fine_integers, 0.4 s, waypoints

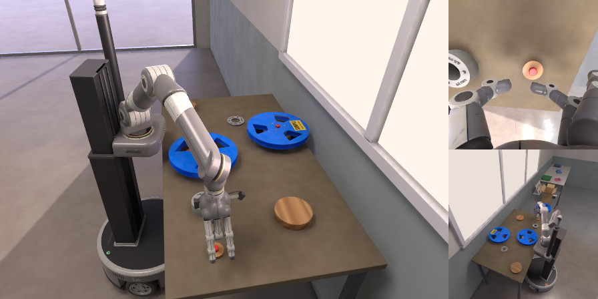R 446 -541 95, -1 1 -100, 24 -97 -2, 35, tips 0 -34 161, 30 123 158, 0 23 158, -30 124 158. Base. Camera 483 -1235 937, -1 81 -59, 100 2 1
44582,-54069,9548,-31041,-3746,100,3466,0,-3447,16053,3034,12266,15840,0,2349,15836,-3034,12373,15793,0,0,0

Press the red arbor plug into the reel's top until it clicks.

45077,-56861,6300,-31148,-3892,-8,3369,0,-2950,15778,3034,12520,15655,0,2757,15970,-3034,12416,15698,13,-1,-4
